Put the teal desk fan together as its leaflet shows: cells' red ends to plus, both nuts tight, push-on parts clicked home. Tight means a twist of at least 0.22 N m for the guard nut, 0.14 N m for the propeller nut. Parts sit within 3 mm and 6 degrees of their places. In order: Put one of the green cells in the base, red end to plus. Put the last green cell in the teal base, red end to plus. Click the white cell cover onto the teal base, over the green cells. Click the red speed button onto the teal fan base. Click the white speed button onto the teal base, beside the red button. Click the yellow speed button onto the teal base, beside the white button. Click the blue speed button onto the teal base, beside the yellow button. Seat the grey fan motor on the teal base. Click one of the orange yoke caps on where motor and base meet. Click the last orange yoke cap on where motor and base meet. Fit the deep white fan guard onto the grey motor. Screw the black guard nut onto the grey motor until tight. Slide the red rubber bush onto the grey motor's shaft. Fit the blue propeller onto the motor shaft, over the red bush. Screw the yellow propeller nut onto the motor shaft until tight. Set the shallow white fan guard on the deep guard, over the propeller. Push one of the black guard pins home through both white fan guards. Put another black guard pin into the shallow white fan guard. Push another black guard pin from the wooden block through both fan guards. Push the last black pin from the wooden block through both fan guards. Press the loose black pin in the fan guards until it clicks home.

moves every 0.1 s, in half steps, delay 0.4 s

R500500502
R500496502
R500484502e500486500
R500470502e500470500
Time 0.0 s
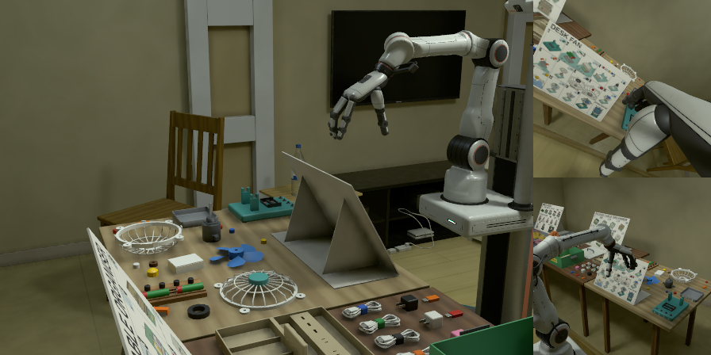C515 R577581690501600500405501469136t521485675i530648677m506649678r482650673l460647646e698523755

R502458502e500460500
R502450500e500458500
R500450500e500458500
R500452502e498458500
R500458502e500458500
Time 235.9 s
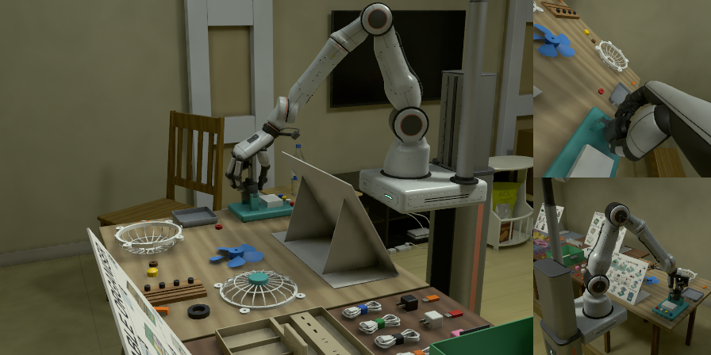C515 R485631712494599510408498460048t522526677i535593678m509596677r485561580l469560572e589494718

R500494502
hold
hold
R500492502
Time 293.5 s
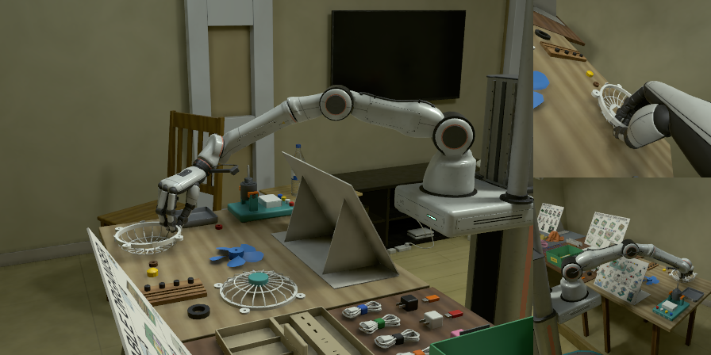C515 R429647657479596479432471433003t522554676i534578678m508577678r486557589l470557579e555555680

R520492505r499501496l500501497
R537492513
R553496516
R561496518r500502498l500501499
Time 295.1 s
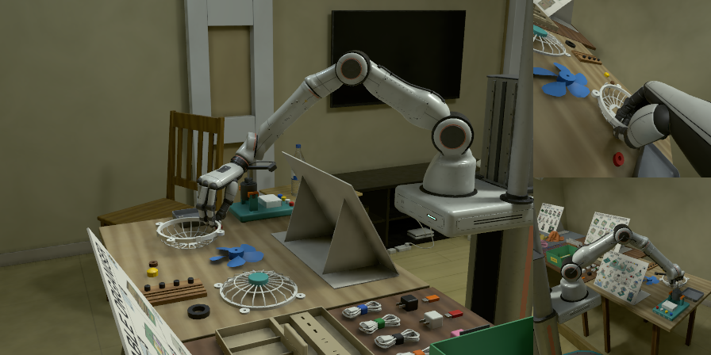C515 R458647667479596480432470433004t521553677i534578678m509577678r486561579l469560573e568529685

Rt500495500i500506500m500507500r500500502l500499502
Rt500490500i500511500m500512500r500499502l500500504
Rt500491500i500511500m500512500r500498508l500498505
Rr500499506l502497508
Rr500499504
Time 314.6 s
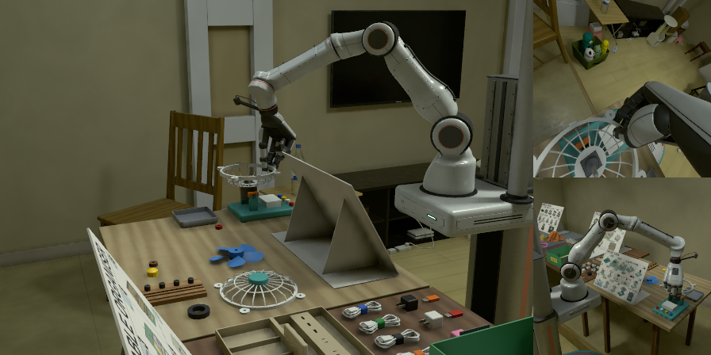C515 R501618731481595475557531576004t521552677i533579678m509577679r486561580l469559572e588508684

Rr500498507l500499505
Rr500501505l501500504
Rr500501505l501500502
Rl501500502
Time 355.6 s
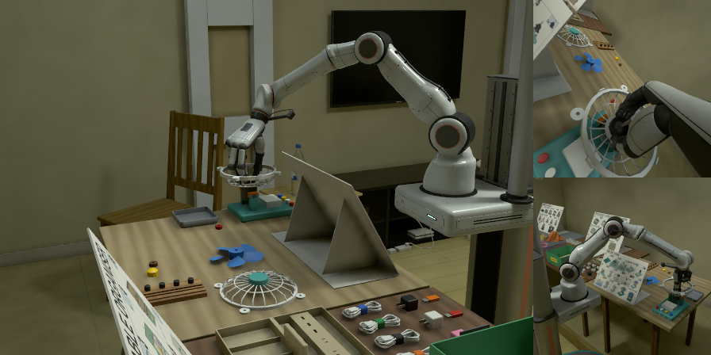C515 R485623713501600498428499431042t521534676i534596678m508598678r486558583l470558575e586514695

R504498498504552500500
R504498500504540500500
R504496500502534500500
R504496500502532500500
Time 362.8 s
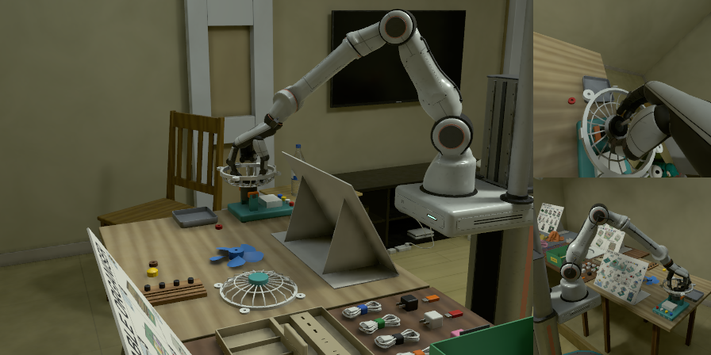C515 R485623713500600500404500527059t522526677i534606678m509607678r486557594l469556584e599500679

R502500500498454502500
R502498500498446502500
R502498502498442500500
R502500502498432500500
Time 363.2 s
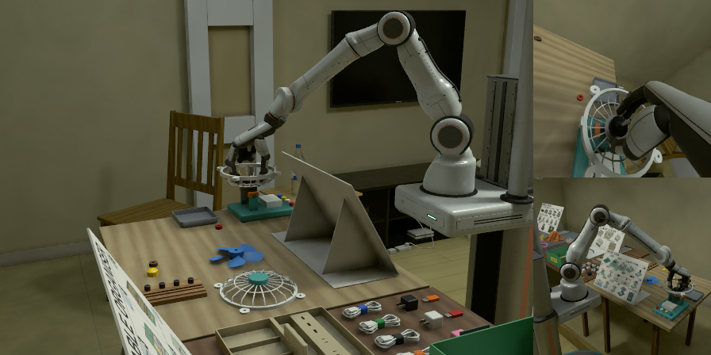C515 R485622713500600500400500507059t522527677i534607678m509607678r486557594l469556584e599501682

R502500500498418500500
R502498502498410498500
R502500502498412498500
R502500502498422496500
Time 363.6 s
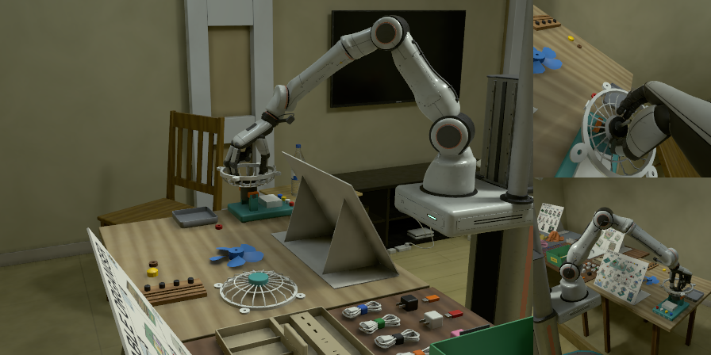C515 R485622713499600501405500468059t521527677i534606678m509607678r486557594l469556584e595505688

R502500500498438496500
R504500500498458496500
hold
R504498498
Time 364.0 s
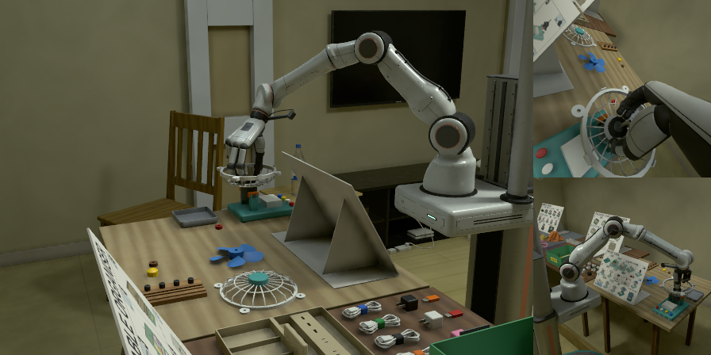C515 R484622713498600501444499417059t521527677i534607678m509607678r486557594l469556584e583517696

hold
hold
hold
hold
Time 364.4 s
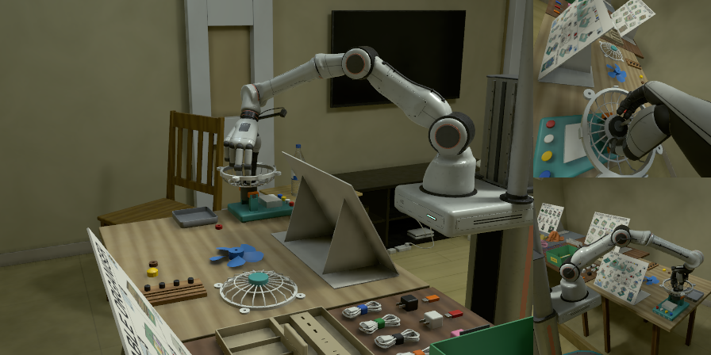C515 R485622714499600500473499404059t521527677i534606678m509607678r486557594l469556584e576527700

R504496498498498500500
Rt500503500i500498500m500496500
Rt500505500i500495500m500494500
Rt500505500m500494500
Rt500505500i500495500m500494500
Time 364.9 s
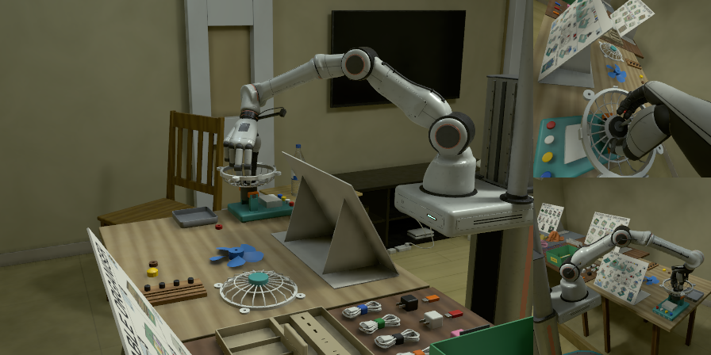C515 R485623713500600499472499404059t521527677i534606678m509607678r486557594l469556584e576528700

Rt500504500i500495500m500494500
Rt500500499i500495500m500499499
Rt500499500i500495500
Ri500499500
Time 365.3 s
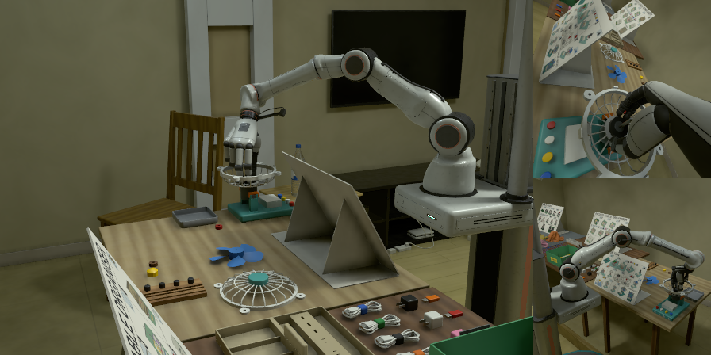C515 R485622713500600499473499404050t521531677i534602678m509601678r486557594l469556584e576528700

Rt500507499i499499499m500495499r500500499
Rt501513498i499496499m500493499r500500496l501501496
R502498498500502500500t501517497i499493499m500491498
R502498498500516500500t501515497i499493499r500500496
R504498498500532502500t501515497m499491498r500500496l501501497
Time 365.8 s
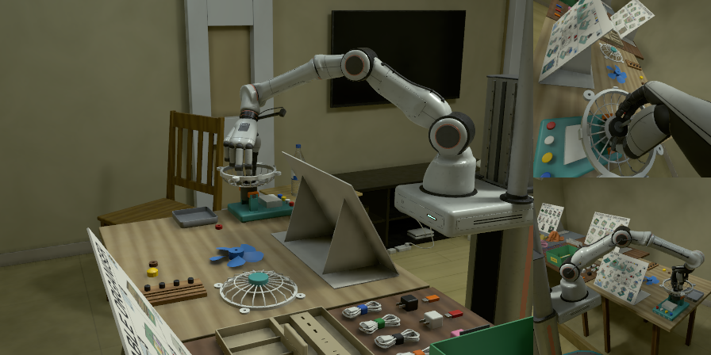C515 R485622713500600498473499404046t521531677i534597678m509599678r486557594l469556584e576528700

R504498498502550502500r500500496l501501497
R504498498502564502500r500501496l501501497
R504498498500572502500r500501496l500501497
R504498498500572502500
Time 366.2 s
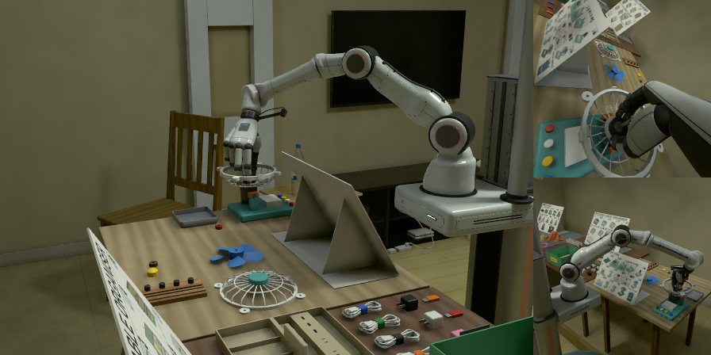C515 R485622713500600498465499406043t521533677i534596678m509598678r486557589l470557580e576527700

R504498498502572502500m500492497r499501496l500501497
R504498498502572502500
R504498498502570502500r499501497l500501497
R504496498504568502500
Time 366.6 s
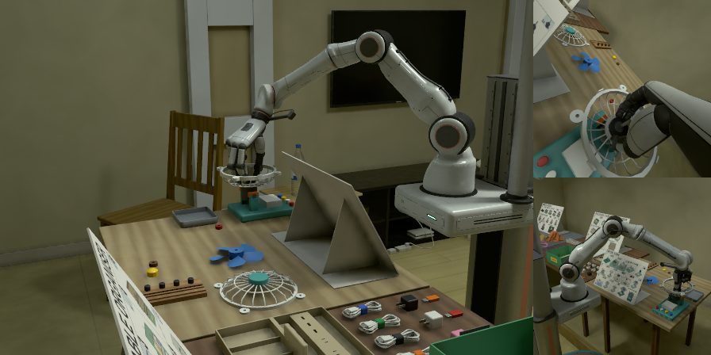C515 R485622713500600498425499433042t521533677i533596678m508598678r486558584l470558576e586514695

R504496498504556502500m500491497r500502499
R504498498502542502500
R504498498502534500500
R504498498502532500500i499493498r499502499
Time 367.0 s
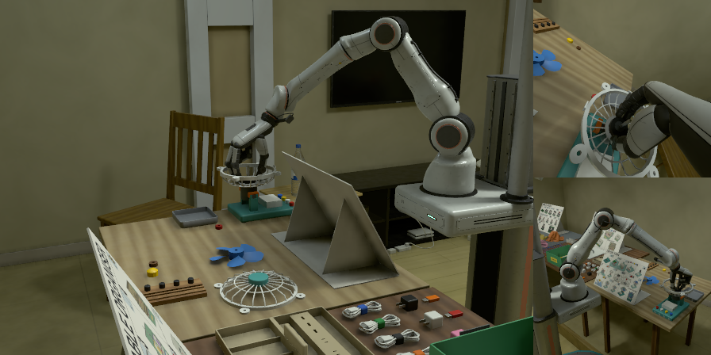C515 R485622713499600498401499488042t521534676i533597678m509598678r486559580l469560573e597503685

R504498498502528500500
R504496498502524500500
R504498498502522498500
R504498498502522498500
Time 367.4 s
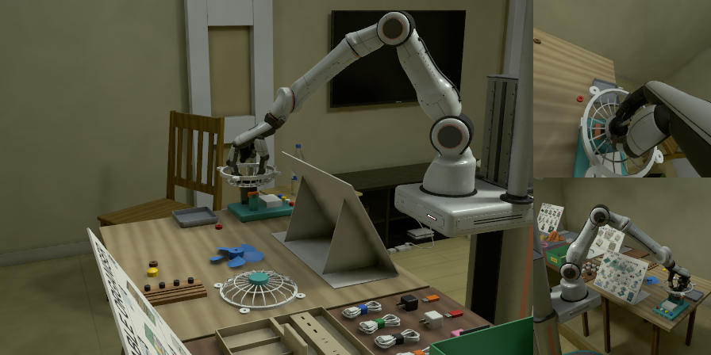C515 R485623713498600499401499516042t521534676i533597678m509598678r486560580l469560572e599500681

R504496498502522500500
R504496498502522500500
R504496498502522500500
R504496498500528498500
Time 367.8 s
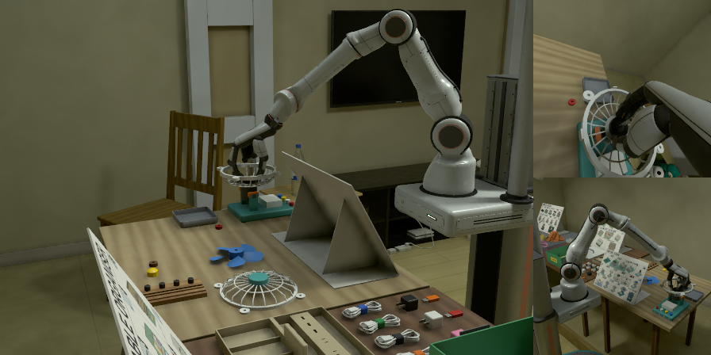C515 R485623713499600499405499532042t521534676i533597678m509598678r485561579l469560572e600500679

R504496498500532498500
R502496500502532500500
R502496500502534500500
R502496498502544500500
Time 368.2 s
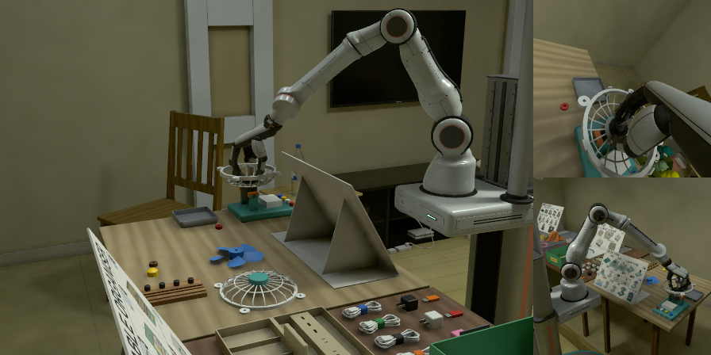C515 R485623713498600500412499547042t521534676i533597678m509599678r485561579l469560572e600499677

R502496498502560500500
R502496500502570500500
R502496500502572498500
R502496500500572498500
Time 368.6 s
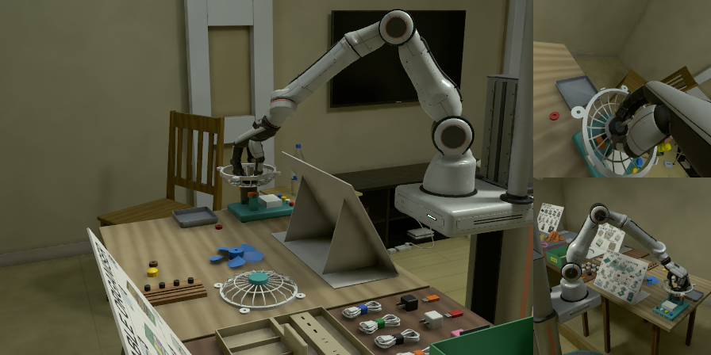C515 R485623713498600499427499568042t521534676i534597678m509599678r485561579l469560572e598500675

R502496500500572498500
R502496498500572498500
R502496500500574498500
R502496500500572498500
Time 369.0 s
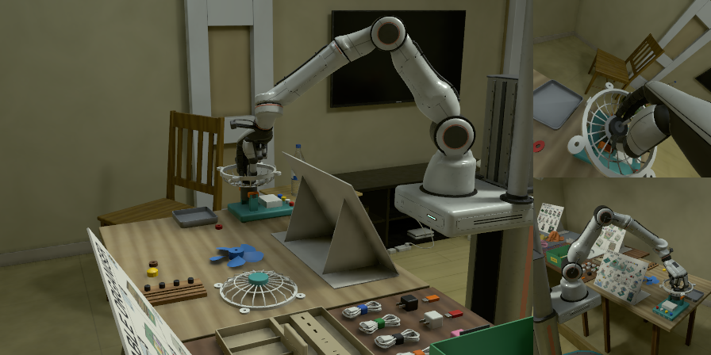C515 R484623713498600500470499595042t521534676i534597678m509599678r485561579l469560572e590504671

R502496498500572498500
R504496498500572498500
R504496500498572500500t499514497m500490497
R502500500498568500500t499512497i500494499m500492497
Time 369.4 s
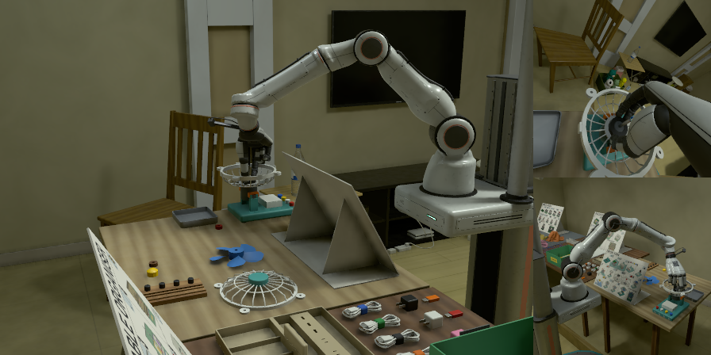C515 R484623713499600501526499597042t522534677i534597678m509598678r485561579l469560572e578514670

R504506502498564498500t500504499i500499500m500496499r500500501l500499501
R502508500498558498500t501501500m500496499r500499502l501499502
R504508500498548498500t502502500i500500501m500495499
R504508500498534500500t501503500i500499500
